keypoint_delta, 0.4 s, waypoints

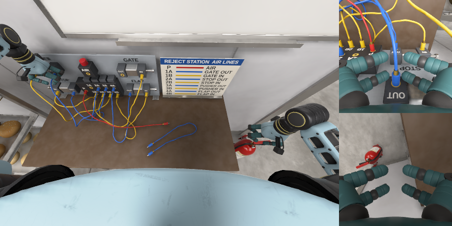R 391 546 162, 0 100 0, -95 0 31, 20, tips 19 -18 109, 19 18 109, -19 18 109, -19 -18 109. L -551 468 418, 0 100 2, -100 0 2, 21, tips 19 19 109, 19 -18 109, -19 -18 109, -19 18 109. Base. Head 1 62. Camera 677, 0 88 47, 100 0 0

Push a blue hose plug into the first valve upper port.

R500500500504500498496500500t500499499i500500500m500500500r500500500 L500500499504499500495499501t500499499i500500500m500500500r500500500 B500500500
